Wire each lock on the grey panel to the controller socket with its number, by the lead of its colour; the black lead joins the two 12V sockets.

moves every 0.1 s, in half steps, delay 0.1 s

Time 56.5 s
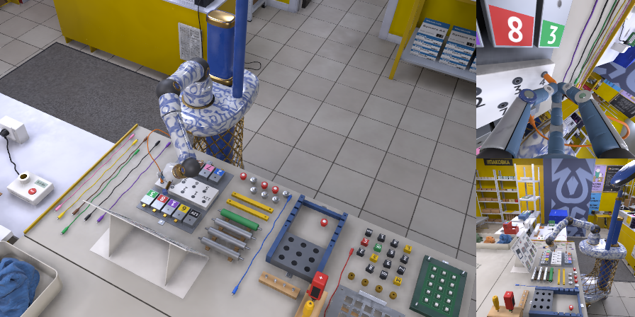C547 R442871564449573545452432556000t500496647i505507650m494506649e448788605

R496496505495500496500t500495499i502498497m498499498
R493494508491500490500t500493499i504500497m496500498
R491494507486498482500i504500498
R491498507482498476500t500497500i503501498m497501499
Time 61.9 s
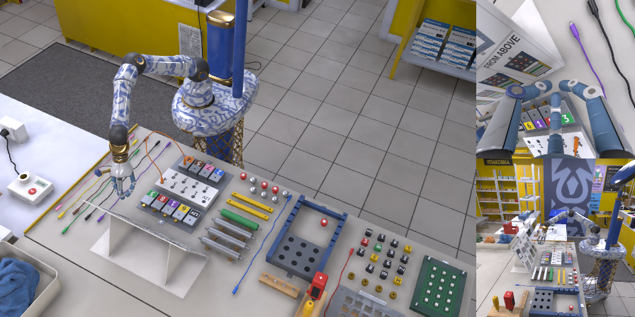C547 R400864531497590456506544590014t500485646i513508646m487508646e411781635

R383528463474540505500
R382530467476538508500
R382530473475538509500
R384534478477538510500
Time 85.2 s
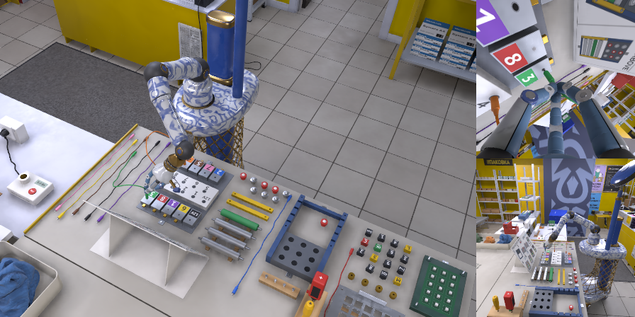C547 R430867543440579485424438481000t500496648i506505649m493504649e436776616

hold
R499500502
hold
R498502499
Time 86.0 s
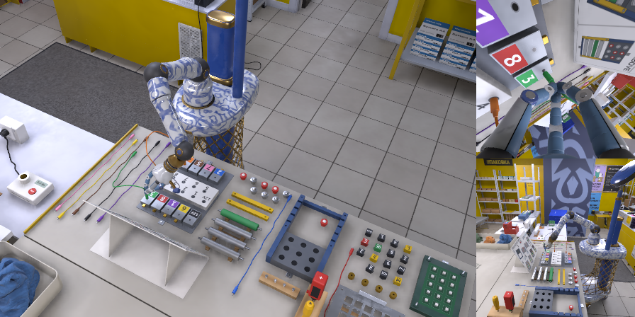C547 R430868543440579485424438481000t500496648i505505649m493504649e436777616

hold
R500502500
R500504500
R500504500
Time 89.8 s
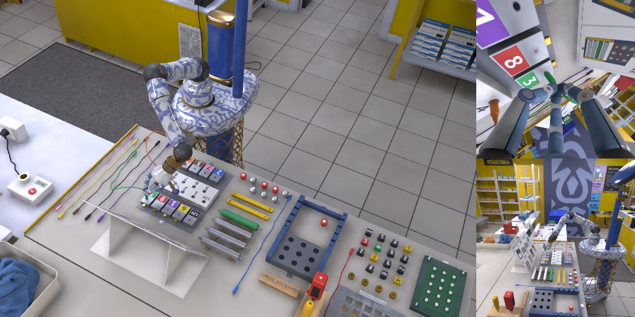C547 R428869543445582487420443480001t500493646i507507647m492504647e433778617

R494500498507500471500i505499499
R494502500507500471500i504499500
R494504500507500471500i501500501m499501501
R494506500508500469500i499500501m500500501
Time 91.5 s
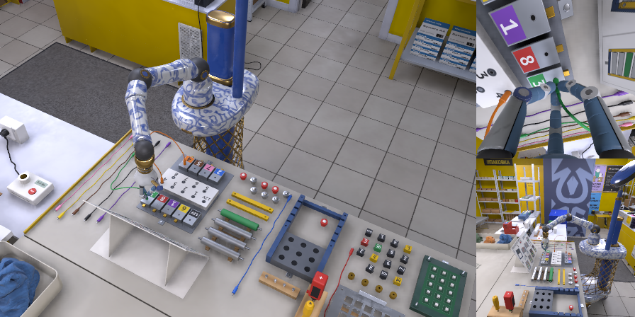C547 R427872543494600498403494476006t500492647i510507647m489507647e418789622

R502512501
R502514501i492495496m508495496
R500518500
R500520500i493497497m507497497
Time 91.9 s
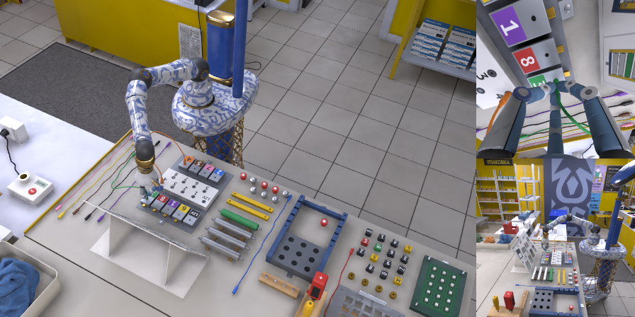C547 R427873543494600498403493476004t500492646i510505646m490505646e418789622

R500524500
R499526502
hold
hold
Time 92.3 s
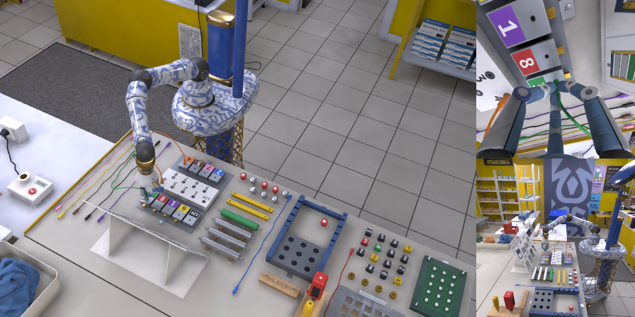C547 R427874543494600498403493476005t500492646i510505646m490505646e418790622

hold
R499508502t500502499i496498498m504498498
R499500502t500500501i499500500m501500500
R499498502t500499500i501500500m499500500
R499494502t500498500i501501500m498501500
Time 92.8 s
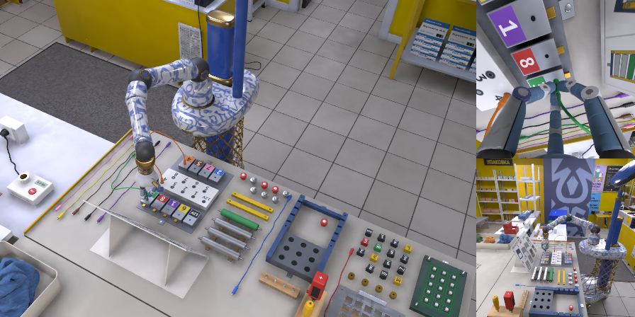C547 R427874543494600498403494476006t500491647i511506646m490506646e418789622

R504480501t500498499i502501500m498501500
R512460503
R529440507t500497500m500501500
R539426511i500501500
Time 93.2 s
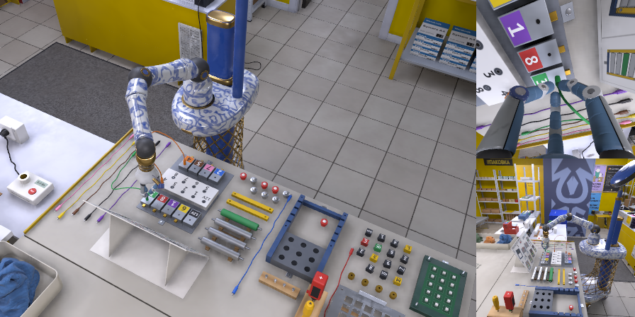C547 R429868543494600498403494476010t500489646i513507647m488507646e419787622

R535410509
R522394504
R510378502t500499500m499500500
R504370501
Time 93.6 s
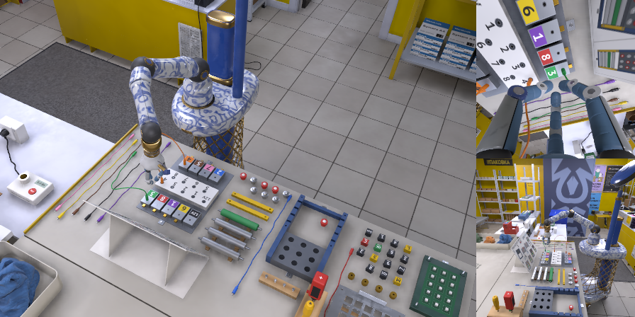C547 R435848545494600498403493476012t500487646i512508647m488507646e422777625

R502376501
R501386498
R501410498
R500434500
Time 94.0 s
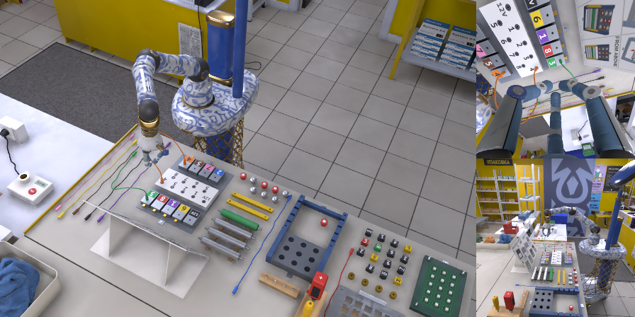C547 R436821545494600498403494476013t500486646i512508647m487507646e429768627

R498464499
hold
R500500500
hold
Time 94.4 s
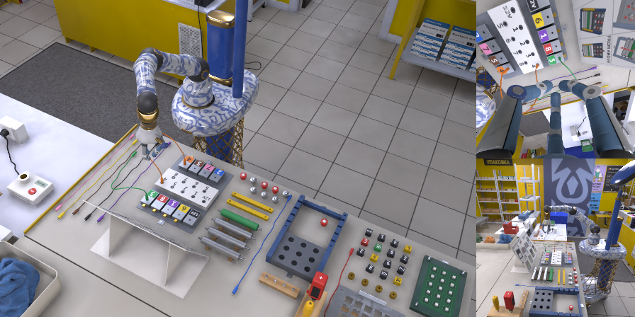C547 R436817545494600498403494476013t500486646i512508647m487507646e431767626

hold
R498500499499502502500
R496502494495504502500
R493502484489506506500
R488502476481508510500e489498511
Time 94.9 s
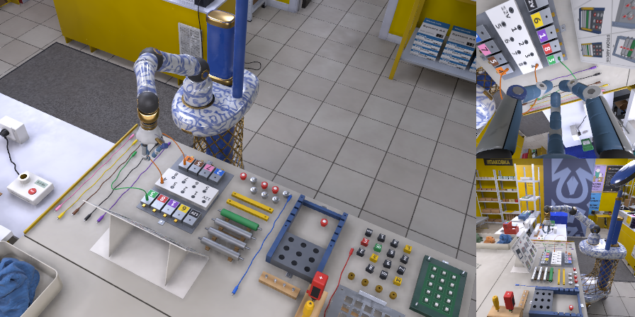C547 R435817544493600496403492478013t500486646i512508647m487507646e431766627

R487502467473510513500e485496516
R486500460466512515500e485490522
R490494453460512514500e485484526
R497490447453510512500e484482530
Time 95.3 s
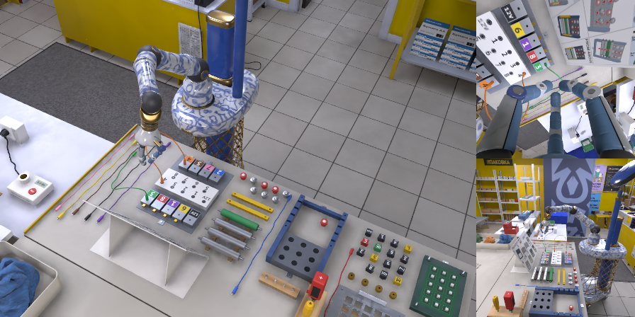C547 R432817537484597481403481486013t500486646i512508647m487507646e429766629

R509482443445506509500e484480537
R526474446440498505500e484478541
R545470451439490498500e485478544
R559466459438482493500
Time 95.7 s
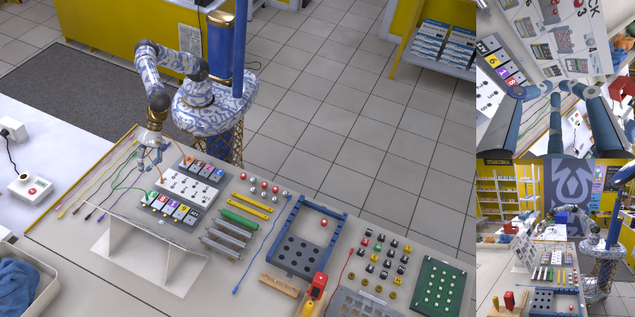C547 R434813525476583449404472500013t500486646i512508647m487507646e426762636

R566468468442474488500e493474545
R558472478451466489500e498474542
R534482485460462493500e504474538
R498488493466462500500e510472534
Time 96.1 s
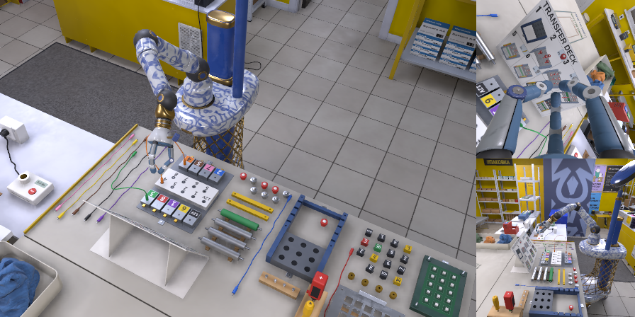C547 R448805516495554416403477491013t500486646i512508647m487507646e425755646

R461492502476462508500e516472530
R427496517485462516500e521472528
R401498534492462520500e524472527
R395508560504462523500
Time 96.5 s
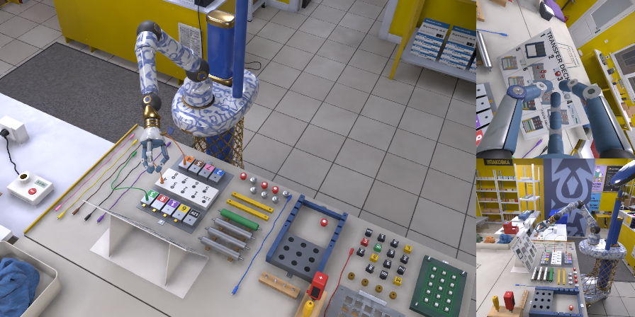C547 R439804518515541410410467470013t500486646i512508647m487507646e429750652

R398522578515462521500e519484512
R410550594528460517500e508496497
R424582601540456513500e497512475
R439612607552454510500e486530454
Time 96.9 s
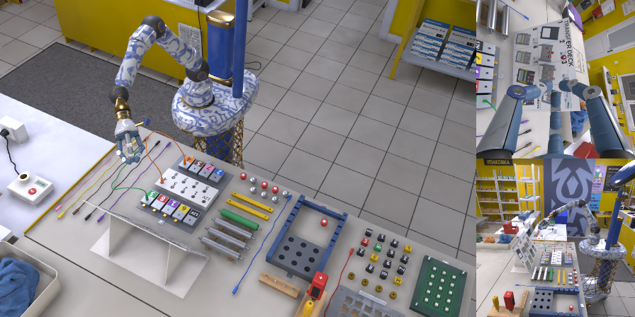C547 R419811535532555423428461443013t500486646i512508647m487507646e431748652

R452636612564454508500e481546433
R462640614572456507500e484558421
R466628620579460507500e493564414
R465606622580464510500e503564415
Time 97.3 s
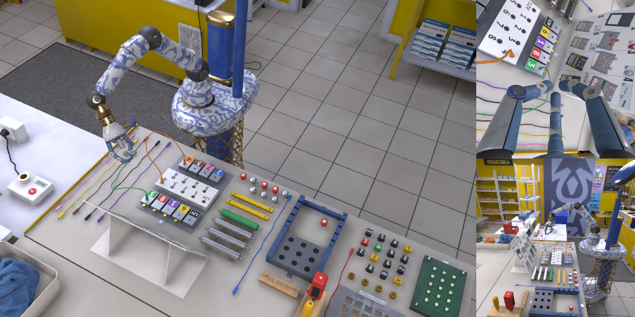C547 R410836557546579460449486415013t500486646i512508647m487507646e428756642

R466574615577470511500e510562420
R466544605575476512500e515558429
R469520589570480514500e520554437
R474502572561482515500e521548446
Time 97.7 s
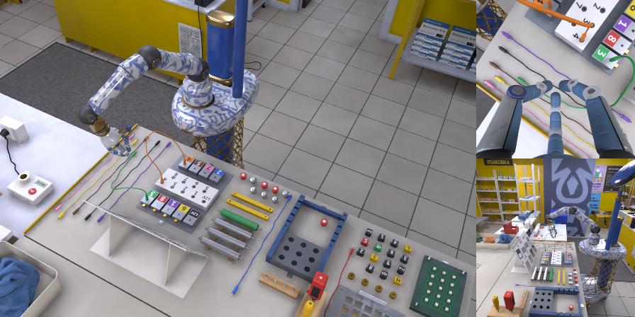C547 R401853586541588523468538413013t500486646i512508647m487507646e430770624

R479490554552486514500e522542455
R485484539544490513500e519536462
R490486526532494511500e517528472
R496490516520496508500
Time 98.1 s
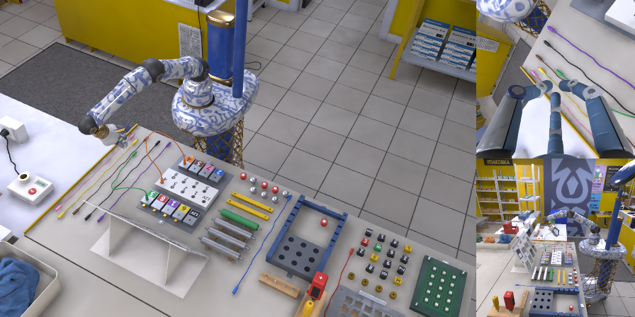C547 R397850598530578555470563428013t500486646i512508647m487507646e434777617

R500494506511498504500
hold
hold
R502524505501498498500
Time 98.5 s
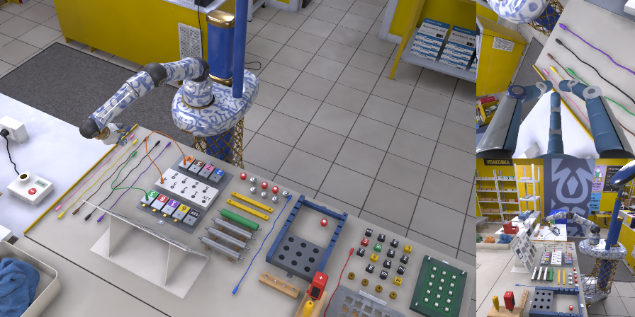C547 R396849600528574561469567432013t500486646i512508647m487507646e434778616

R505552510
R506580511
R506596511
R506602513
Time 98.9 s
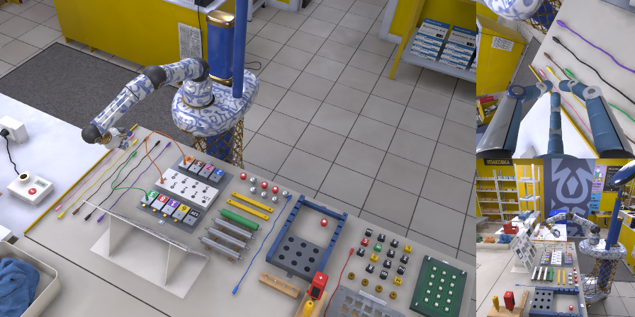C547 R397858601528574561470567433013t500486646i512508647m487507646e434781615

R504598512
R505580510
R503558508
R503528503
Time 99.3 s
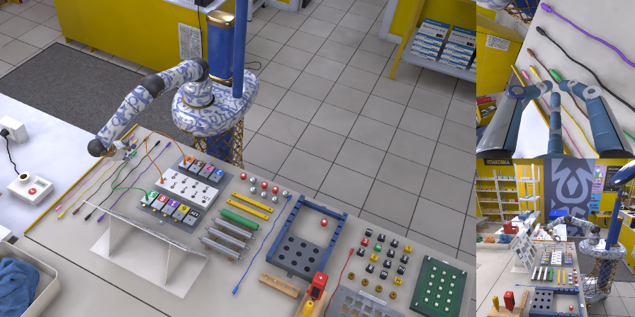C547 R398879604528574562470568433013t500486646i512508647m487507646e431790611

R500510500
R500500500
hold
hold
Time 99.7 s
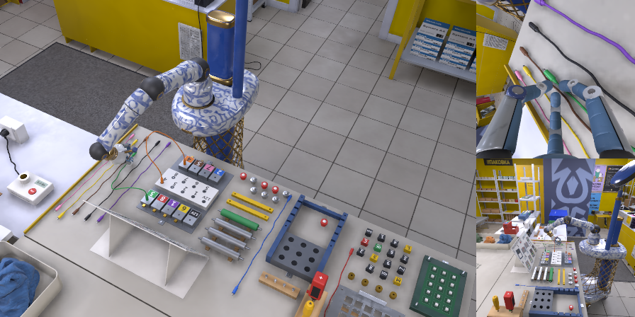C547 R398882604528574561470567432013t500486646i512508647m487507646e431791611

R504502501
R505506504
R506508507
R503508508
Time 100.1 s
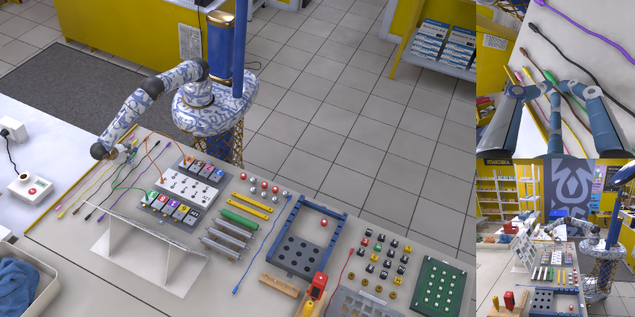C547 R399883605528574561470567432013t500486646i512508647m487507646e432791611

R503506508
R502506505
R499506502
R500508500
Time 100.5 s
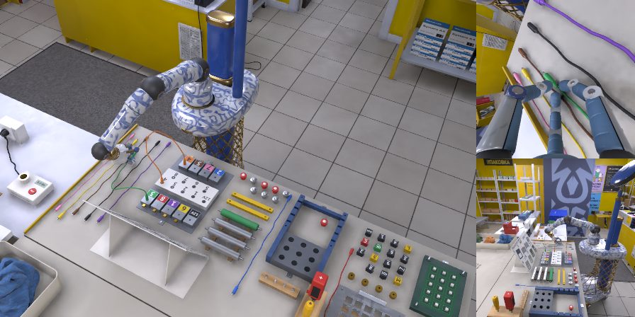C547 R400884606528574561470567432013t500486646i512508647m487507646e432791611

R500506500
R500500500
Rm500501501
Rm500502501
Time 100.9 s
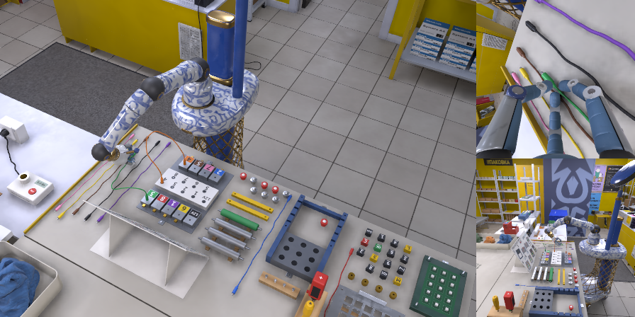C547 R399885606528574561470567432013t500486646i512508647m487506646e432791611

hold
Rm500502501
hold
Ri500499500
Rt500504500i496497500m504498500
R502504501
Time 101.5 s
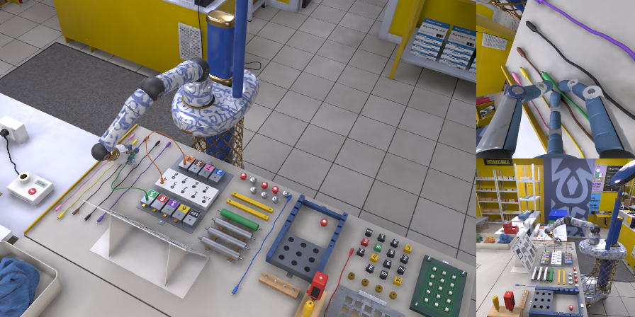C547 R399885606528574561470567432012t500486646i512507647m488506647e432791611

R502506501t500504501i495497500m505498500
R500506500t500504500i495497500m505498500
R500506500t500505500i495497500m505499500
R502506501t500505500i495497500m505499500
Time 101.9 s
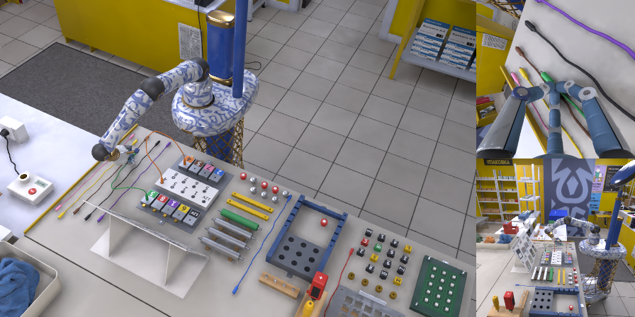C547 R399886606528574561470567432001t500491647i507504647m492502647e431792611

Rt500506500i494497499m506499500
Rt500508499i493497499m507499500
R501500503t500505497i495498497m505500498
R503490503t500510495i489495494m511497494
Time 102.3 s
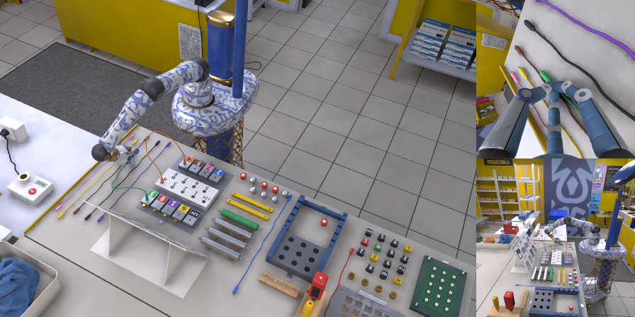C547 R399886606527574561470567432000t500491649i506502649m492501649e432792611

R503476503t500515492i484491490m516494490
R501464503t500517491i480489487m520491488
R499458502i480488487
R500456500
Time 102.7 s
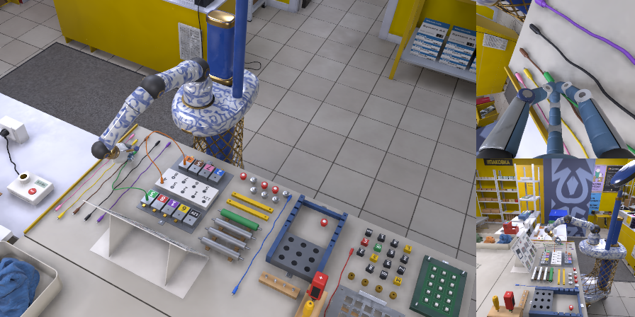C547 R400880606528574561470567432000t500494648i505504649m493503648e433787612

R500466500
hold
hold
hold
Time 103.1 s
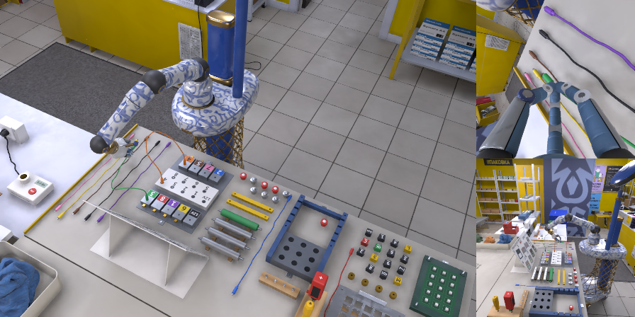C547 R400875606528574561470567432000t500494648i505504649m493503649e433784613

hold
hold
hold
hold
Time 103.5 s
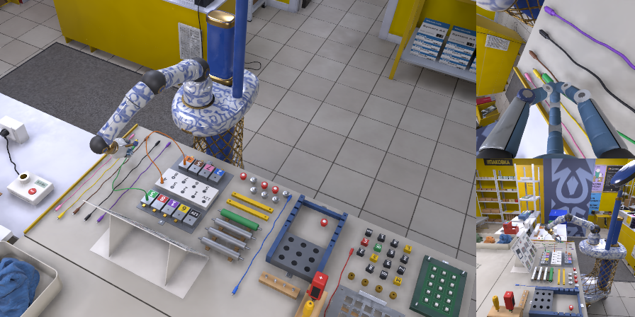C547 R400875606528574561470567432000t500494648i505504649m493503649e433784613

hold
hold
hold
hold
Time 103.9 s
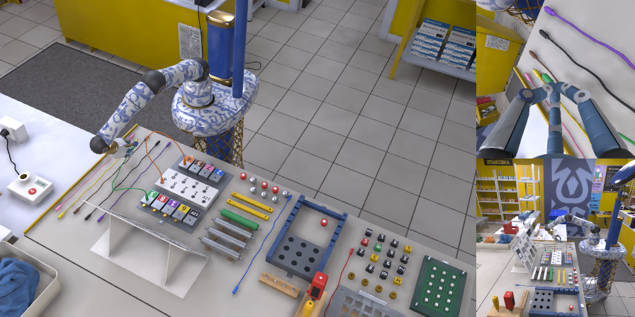C547 R400875606528574561470567432000t500494648i505504649m493503649e433784613

hold
hold
hold
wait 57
R500494500
